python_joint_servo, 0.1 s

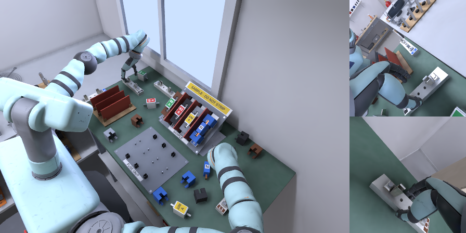R joints 107 77 -100 111 -137 115 -74, 504 -335 19, 0 11 -99, 2 -99 -11, 27, tips 13 19 104, 18 58 106, 3 59 105. L joints 107 54 -107 36 -123 152 -63, 586 401 73, 11 0 -99, 99 1 11, 47, tips 13 -9 105, 18 -69 105, 4 -69 105. Torso joints 157. Base. Camera 144 -422 803, 44 49 -76, 74 -67 0
right.servo_j([1.868, 1.347, -1.748, 1.934, -2.397, 2.005, -1.296])
right.gripper.move(0.027)
right.move_thumb(0.013, 0.019, 0.104)
right.move_index(0.018, 0.058, 0.106)
right.move_middle(0.003, 0.059, 0.105)
left.servo_j([1.868, 0.948, -1.861, 0.635, -2.144, 2.652, -1.096])
left.gripper.move(0.047)
left.move_thumb(0.013, -0.009, 0.105)
left.move_index(0.018, -0.069, 0.105)
left.move_middle(0.004, -0.069, 0.105)
torso.move(0.157)
base.move(0.000, 0.000, 0.000)

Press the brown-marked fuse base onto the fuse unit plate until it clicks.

right.servo_j([1.892, 1.356, -1.749, 1.939, -2.392, 2.025, -1.314])
right.gripper.move(0.012)
right.move_thumb(0.016, 0.046, 0.095)
right.move_index(0.017, 0.038, 0.099)
right.move_middle(0.004, 0.049, 0.102)
left.servo_j([1.868, 0.951, -1.859, 0.639, -2.144, 2.650, -1.093])
left.move_thumb(0.012, -0.010, 0.104)
